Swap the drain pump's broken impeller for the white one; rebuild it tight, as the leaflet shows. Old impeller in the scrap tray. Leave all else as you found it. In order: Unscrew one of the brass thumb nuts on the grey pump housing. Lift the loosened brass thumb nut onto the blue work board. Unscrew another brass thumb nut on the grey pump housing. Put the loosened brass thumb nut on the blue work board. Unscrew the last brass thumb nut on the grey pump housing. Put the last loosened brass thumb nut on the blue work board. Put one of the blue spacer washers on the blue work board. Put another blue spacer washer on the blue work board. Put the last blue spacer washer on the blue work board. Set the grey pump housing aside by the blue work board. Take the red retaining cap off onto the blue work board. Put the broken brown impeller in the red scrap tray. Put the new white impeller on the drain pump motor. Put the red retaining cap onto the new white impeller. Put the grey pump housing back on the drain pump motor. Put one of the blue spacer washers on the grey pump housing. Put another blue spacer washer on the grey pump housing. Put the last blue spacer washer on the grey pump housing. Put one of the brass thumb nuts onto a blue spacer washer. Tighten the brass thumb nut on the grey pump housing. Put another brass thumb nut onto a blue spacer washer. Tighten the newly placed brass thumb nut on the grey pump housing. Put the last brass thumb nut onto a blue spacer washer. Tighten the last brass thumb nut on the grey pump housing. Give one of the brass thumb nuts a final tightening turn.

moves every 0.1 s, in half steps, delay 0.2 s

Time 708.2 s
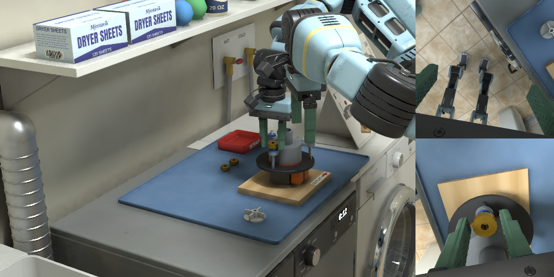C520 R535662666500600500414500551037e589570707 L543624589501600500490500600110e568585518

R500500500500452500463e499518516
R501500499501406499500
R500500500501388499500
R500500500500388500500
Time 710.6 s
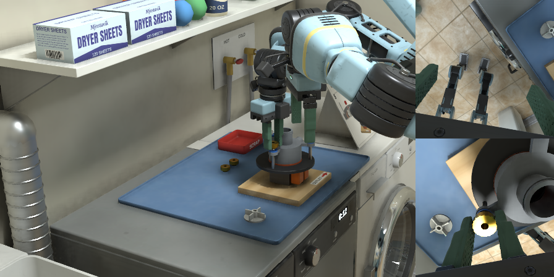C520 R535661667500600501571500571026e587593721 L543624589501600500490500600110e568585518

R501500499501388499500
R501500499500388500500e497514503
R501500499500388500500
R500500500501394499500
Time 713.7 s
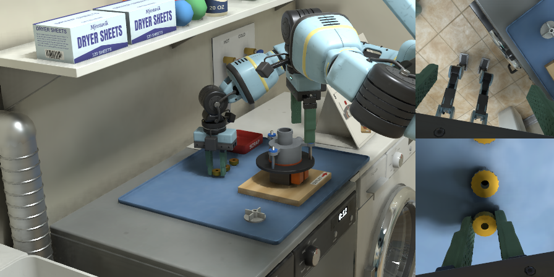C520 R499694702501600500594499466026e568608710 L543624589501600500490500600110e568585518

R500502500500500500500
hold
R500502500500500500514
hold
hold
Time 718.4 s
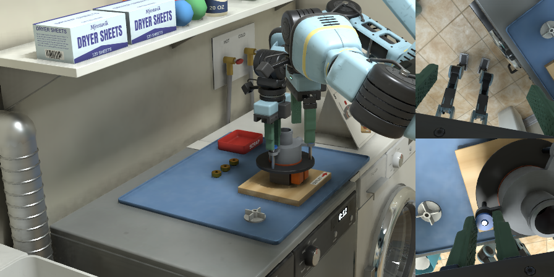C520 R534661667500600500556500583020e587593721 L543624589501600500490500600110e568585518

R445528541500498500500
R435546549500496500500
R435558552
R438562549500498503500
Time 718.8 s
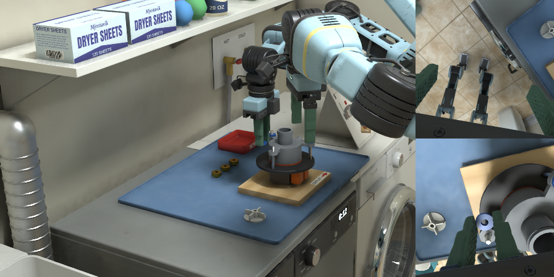C520 R526662673501600500555499583020e585594721 L543624589501600500490500600110e568584518

R442568544500498503500
R446574543
R455580537501496501500
R463580528e470544485
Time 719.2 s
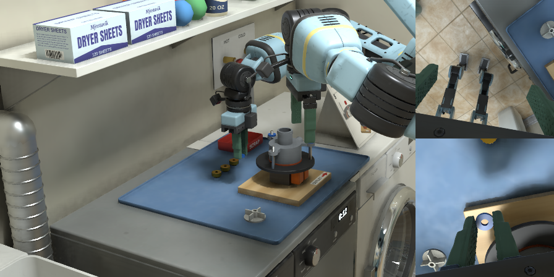C520 R513675684501600500554500584020e578599717 L543624589501600500490500600110e568584518

R476568516499498501500e480538489
R490552507
R497530500
R500516500
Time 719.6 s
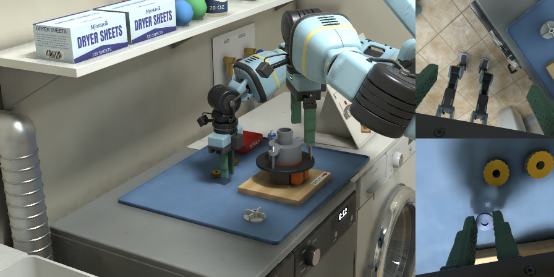C520 R506690690501600500552499585020e572607714 L543624589501600500490500600110e568585518

hold
R501506501
hold
hold
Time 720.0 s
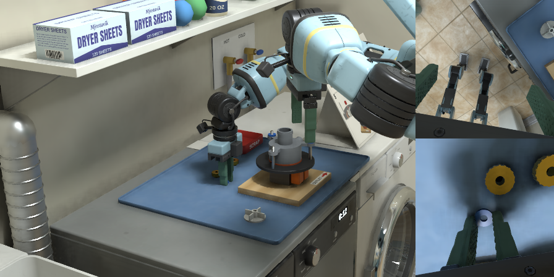C520 R505696690500600500552500586020e571609713 L543624589500600500490500600110e568585518

R499500501
hold
hold
hold
R501500499500500500514
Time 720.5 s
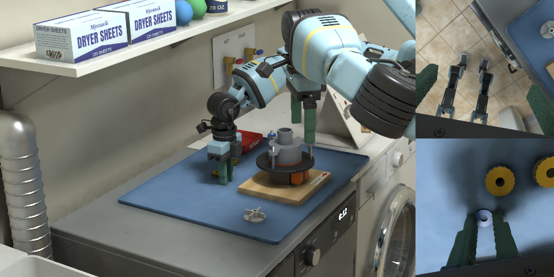C520 R505696691500600500552500586020e571609713 L543624589501600500490500600110e568585518

hold
hold
hold
hold
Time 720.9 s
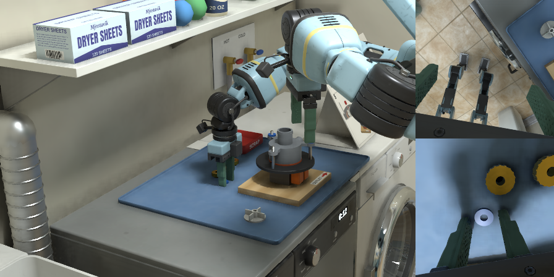C520 R505696690500600500552500586034e571609713 L543624589501600500490500600110e568585518

R501490501500502500500
R501476501500506500500
R506448500500516500500
R513420498500526500500
R523402496500530500500
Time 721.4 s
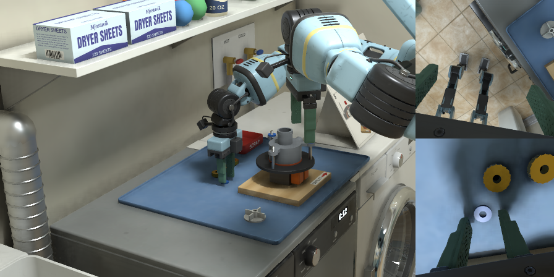C520 R505692691500600500555500584034e572608714 L543624589501600500490500600110e568585518

R534398493501532499500
R548404490501534499500e545468525
R560410488500536500500
R573420486500538500500
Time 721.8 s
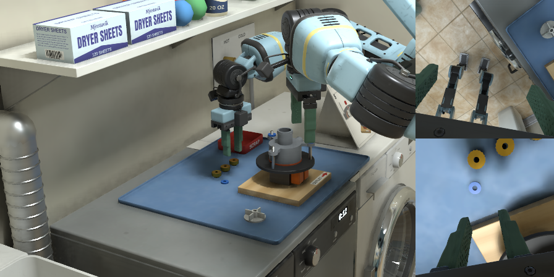C520 R511671689500600500573500569034e578598717 L543624589501600500490500600110e568585518

R582428483500540497500
R590440483500540497500
R596450480500538500500
R601466480500538500500e558528535
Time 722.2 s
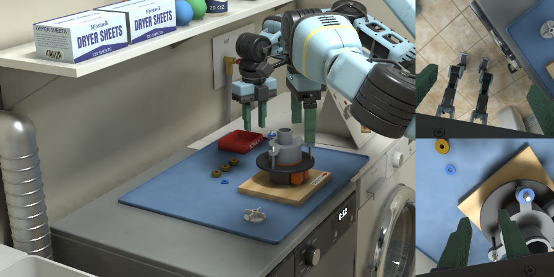C520 R527654686500600500589500545034e591594724 L543624589501600500490500600110e568585518

R607480480500538497500
R600502481500536497500
R589522482500534497500
R562534487499532499500
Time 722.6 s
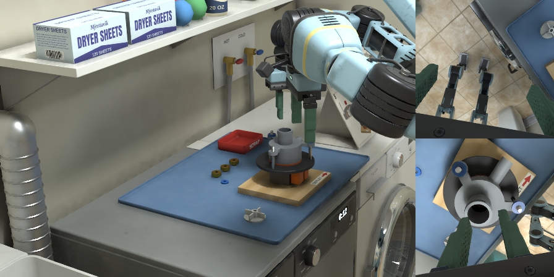C520 R549647681499600500598501518034e604599732 L543624589501600500490500600110e568585518

R534538493499532499500
R513528498500522497500
hold
R500502500
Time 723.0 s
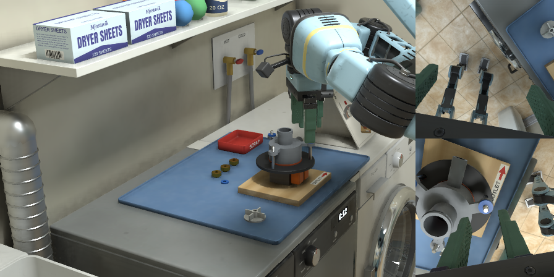C520 R560654679500600500600500494034e611609736 L543624589501600500490500600110e568585518

R500500500500500500500
hold
R500502500
R500512500
R500526500
R500536500
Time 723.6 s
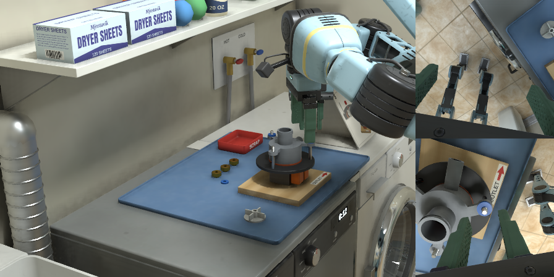C520 R560655679500600500600500492034e611609736 L543624589501600500490500600110e568585518

R500542500
R500534500
R500518500
hold
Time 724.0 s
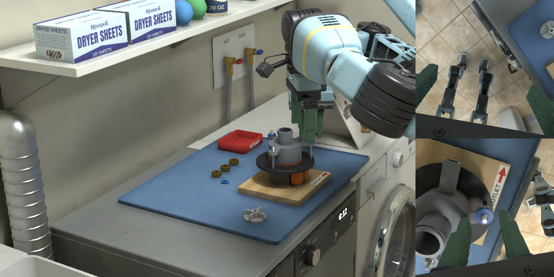C520 R560662679500600500600500493034e611612736 L543624589501600500490500600110e568585518

R500502500
R500502500500500500466
hold
hold
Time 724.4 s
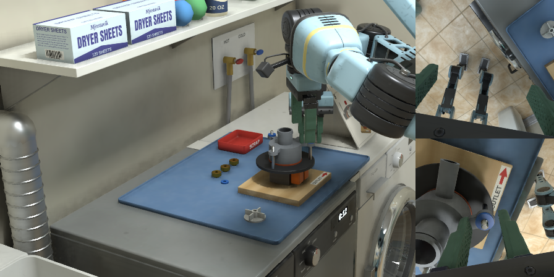C520 R560664679500600500600500492034e611612737 L543624589501600500490500600110e568585518

R500502500
hold
hold
R500492500
R500480500499502499500
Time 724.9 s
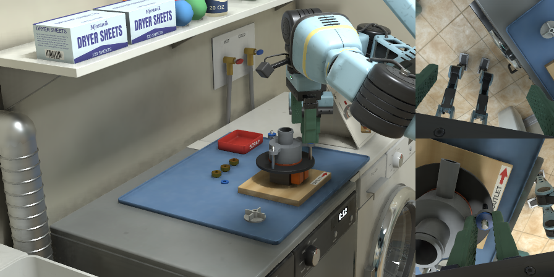C520 R560664679500600500600500492020e611612737 L543624589501600500490500600110e568585518

R500466500500512500500
R499456501500522500500
R493436504500534500500
R485420510500544500500
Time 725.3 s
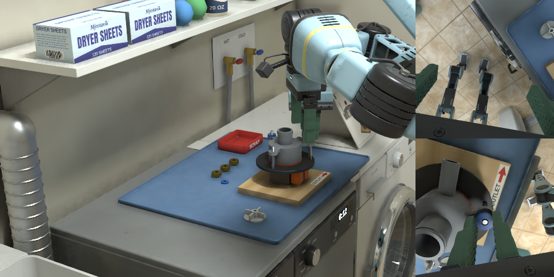C520 R560660679500600500599500489020e611611736 L543624589501600500490500600110e568585518

R471422522500548500500
R456440533500550500500e487472491
R439472544500552500500
R427504555500554500500
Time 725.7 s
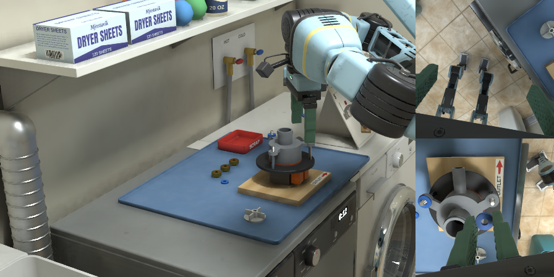C520 R557645682500600500591500459020e610604735 L543624589501600500490500600110e568585518

R424532558501556501500
R428552553501556501500
R432566549501556501500
R436576545501558501500
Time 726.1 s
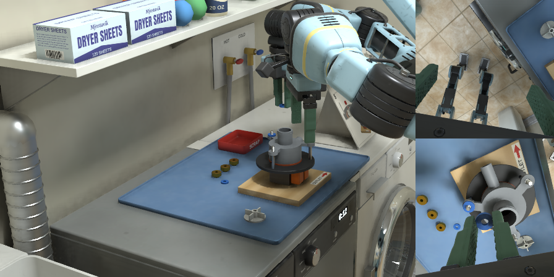C520 R544643691501600499571499430020e606600733 L543624589501600500490500600110e568585518

R443584540500558503500
R450590538500556503500
R456594533501552501500
R461598527501552501500e461516486
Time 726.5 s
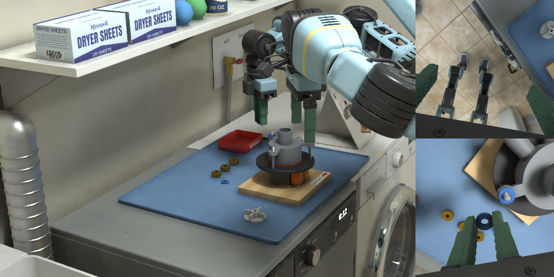C520 R528660703501600500530500404020e600599730 L543624589501600500490500600110e568585518

R468602522500550503500
R478602518499548501500
R488586510499544501500
R494568503501538501500
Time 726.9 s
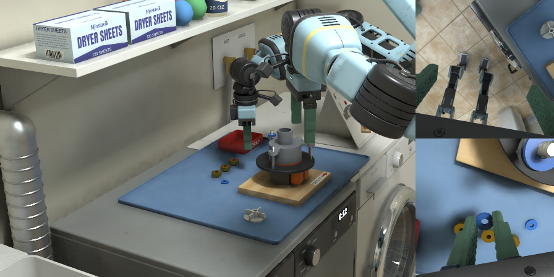C520 R521678708501600500495500400020e591602727 L543624589501600500490500600110e568585518

R497542500501522501500
R500522500
hold
R503504500
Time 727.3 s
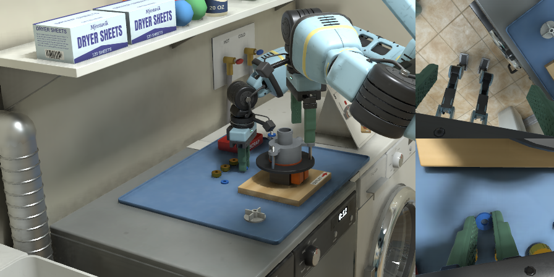C520 R518695710500600501464501407020e585605724 L543624589501600500490500600110e568585518

hold
hold
R500500500500500500500
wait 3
R500500500500500500514
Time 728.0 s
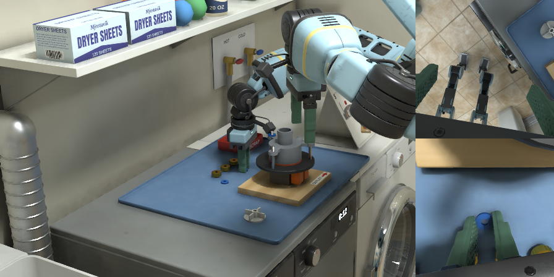C520 R518696710500600500464500407020e585605724 L543624589501600500490500600110e568585518

hold
hold
hold
R500494500500498500500
R500480500499494499500
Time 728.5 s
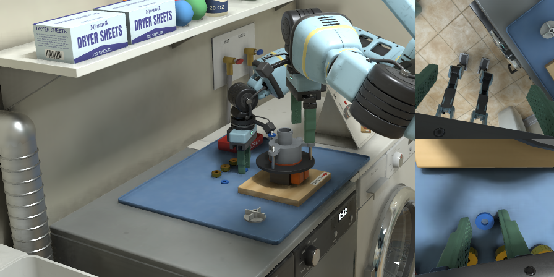C520 R518696710500600500464500407034e585605724 L543624589501600500490500600110e568585518

R504460498499488499500
R508432494500480500500
R515410490500472500500
R522398482500466500500
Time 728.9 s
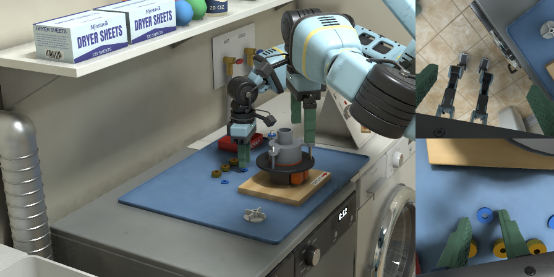C520 R519689710500600500470500405034e587604725 L543624589501600500490500600110e568585518

R529398478501464499500
R534402472501464499500e534488513
R541408468501464499500
R545416463500462500500
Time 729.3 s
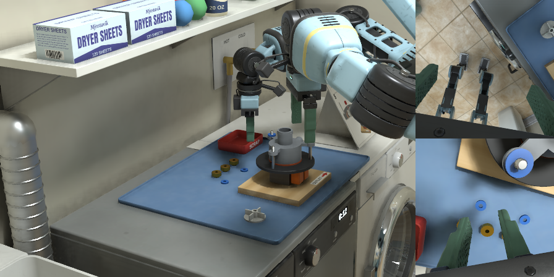C520 R523670707500600500492500400034e595599728 L543624589501600500490500600110e568585518

R547434462499462499500
R541464468500464497500
R530496474501466499500
R518520484500468497500
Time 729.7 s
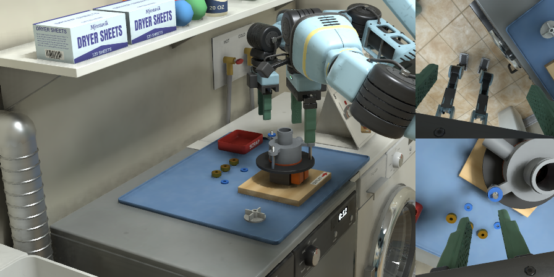C520 R533651698499600500523500403034e602598731 L543624589501600500490500600110e568585518

R508526494499474499500
R501516499
R500506500500496500500
R500500500
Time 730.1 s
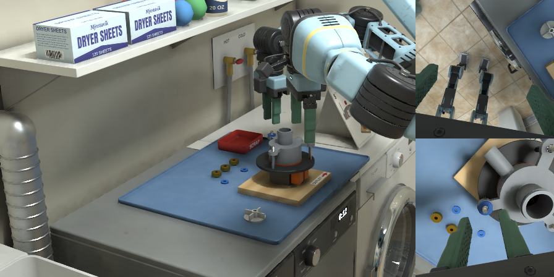C520 R537655695500600500543500410034e604600732 L543624589501600500490500600110e568585518

hold
R500504500
R500520500
R500534500
R499542499
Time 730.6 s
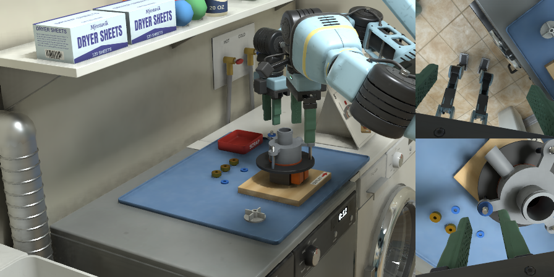C520 R537655695500600500544500410034e604600732 L543624589501600500490500600110e568585518

R499540499
R500526500
R500510500
hold
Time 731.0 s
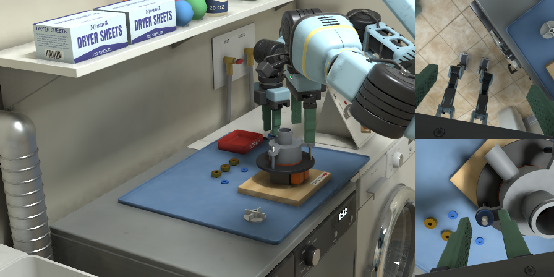C520 R537663695500600500544500410034e603602732 L543624589501600500490500600110e568585518

R500502500500500500466
hold
hold
hold
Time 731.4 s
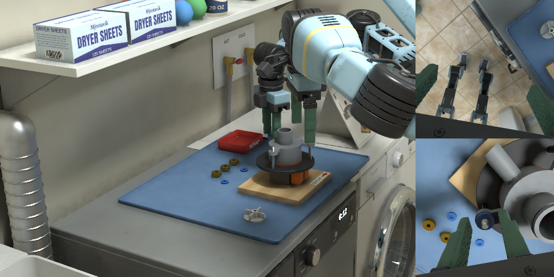C520 R537664695500600500544500410028e603602732 L543624589501600500490500600110e568585518

hold
hold
R500490500
R500480503
R499470501
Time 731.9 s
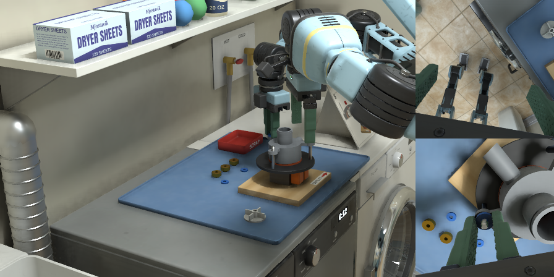C520 R537664695500600500544500410020e603602732 L543624589501600500490500600110e568585518

R499466504
R495468514e500500500
R488482527500498500500
R480512542
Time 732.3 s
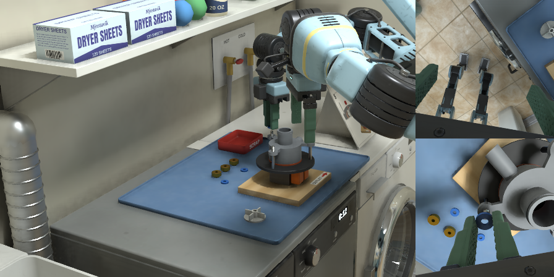C520 R536659695500600500544500410020e604601732 L543624589501600500490500600110e568585518

R473538555500496500500
R472562559
R472576556
R473584552501498501500
